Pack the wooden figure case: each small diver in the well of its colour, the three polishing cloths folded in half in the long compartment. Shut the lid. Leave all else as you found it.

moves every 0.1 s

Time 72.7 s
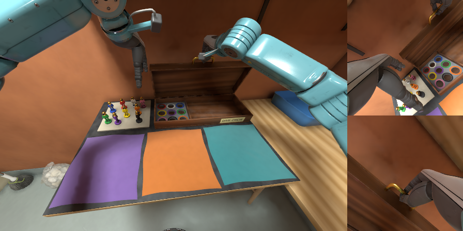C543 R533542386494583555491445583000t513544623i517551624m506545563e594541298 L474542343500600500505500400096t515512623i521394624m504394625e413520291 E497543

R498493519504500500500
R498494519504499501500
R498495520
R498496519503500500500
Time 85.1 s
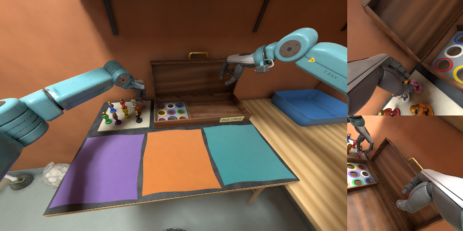C543 R555558368484596525448470580011t515528624i516565625m507544574e617539281 L458590381501600509488509401017t515469625i521437626m504436625e411548293 E497543

Lt500496500i500506500m500505500
Lt500496500i500506500m500505500
Lt500495500i500507500m500505500
Lt500500499i500507500m500500499
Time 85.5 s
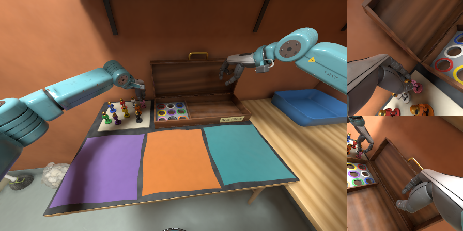C543 R555558368484596525448470580011t515528624i516565625m507544574e617539281 L458590381501600509488509401010t515467625i521443626m504441626e411548294 E497543

Lt500496499i500503499m500501499
Lt500492497i499504497m500502498
Lt501490497i499504497
Lt501492498i500502498
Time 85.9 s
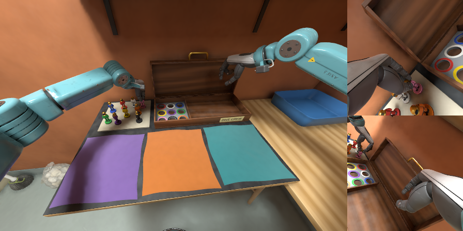C543 R555558368484596525448470580011t515528624i516565625m507544574e617539281 L458590381501600509488509401007t515465624i521445626m504441625e411548293 E497543

Lt501492498i500503498m500503499
Lt501493498i500504498
Lm500504499
L500501500
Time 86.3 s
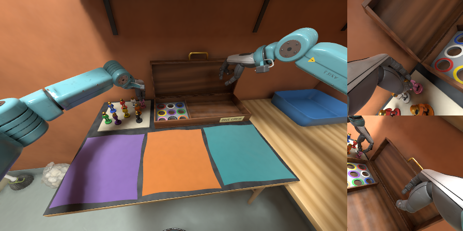C543 R555558368484596525448470580011t515528624i516565625m507544574e617539281 L458590381501600509488509401007t515464624i521445625m504440625e411548294 E497543

hold
hold
L500496500
L500490500t501492498i499505499m501505499
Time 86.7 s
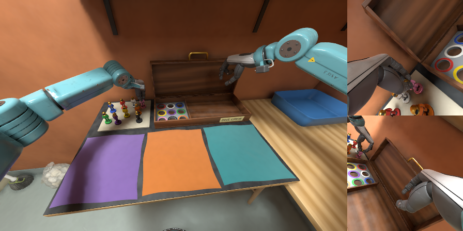C543 R555558368484596525448470580011t515528624i516565625m507544574e617539281 L458590381501600509488509401006t515464624i521445625m504441625e411548293 E497543

L501481499i499505498m501505498
L503475497
L507473493t501494498i500504498m500504498
L512475488i500503499
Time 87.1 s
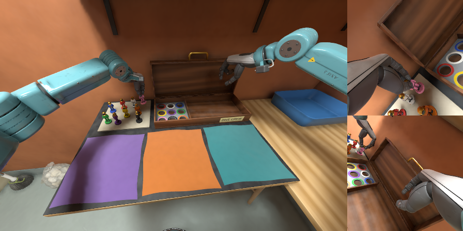C543 R555558368484596525448470580011t515528624i516565625m507544574e617539281 L459580379501600509488509401006t515464624i521446625m504441625e411544294 E497543

L518482483
L522489479t500494498
L524495476
L524497476e502495501
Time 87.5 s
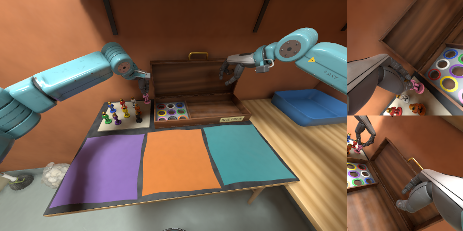C543 R555558368484596525448470580011t515528624i516565625m507544574e617539281 L468575371501600509488509401006t516464624i521445625m504441625e410541294 E497543

L524498476
L524500476
L525502476
L525503476
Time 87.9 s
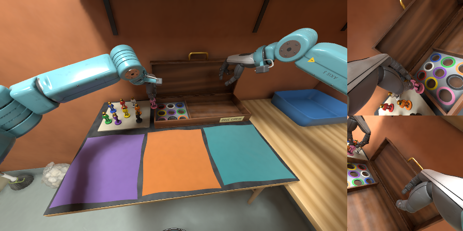C543 R555558368484596525448470580011t515528624i516565625m507544574e617539281 L478575361501600509488510401006t516464624i521445625m504441625e412541294 E497543

L524505476
L521510478
L515517485
L508522492499500500500e503508501
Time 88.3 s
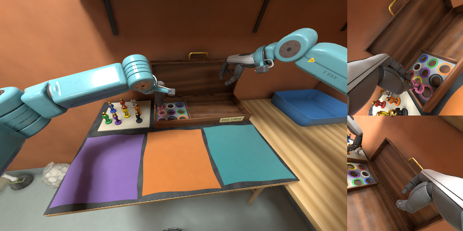C543 R555558368484596525448470580011t515528624i516565625m507544574e617539281 L486579353501600509488510401006t516464624i521445625m504441625e415543295 E497543

L503521497
L501514500
L501507500
L500503500
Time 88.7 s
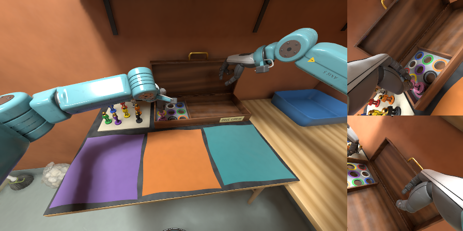C543 R555558368484596525448470580011t515528624i516565625m507544574e617539281 L487585352501600509488509401006t516464624i521445625m504441625e415545295 E497543

hold
hold
Lt499494499m501505498
L500500500501500501500
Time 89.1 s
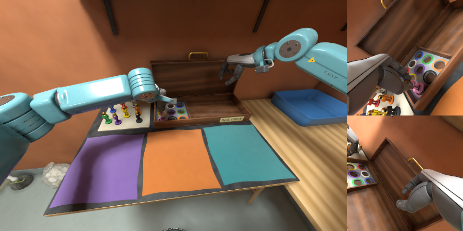C543 R555558368484596525448470580011t515528624i516565625m507544574e617539281 L487586352501600509488509401006t516464624i521445625m504441625e415546295 E497543

L501500500501500502500
L501500499502500503500
L501501499503500504500
L501502499503500504500
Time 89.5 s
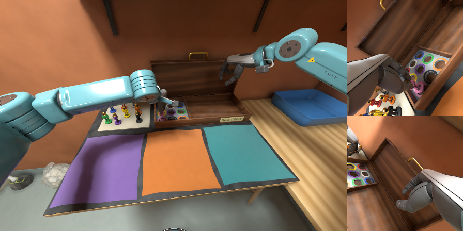C543 R555558368484596525448470580011t515528624i516565625m507544574e617539281 L487586352497599511488511401006t515465625i521446625m505441625e416545296 E497543

L502502499503500505500
L502501499503500504500
L501501499503500503500
L500502499502500502500
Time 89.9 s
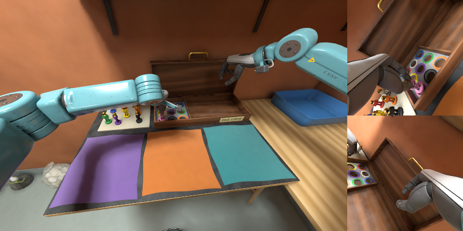C543 R555558368484596525448470580011t515528624i516565625m507544574e617539281 L488586351492598516487515402006t515465625i521446625m505441625e418545296 E497543

L500503500i500502500
L500504500
L500505500
L500505500
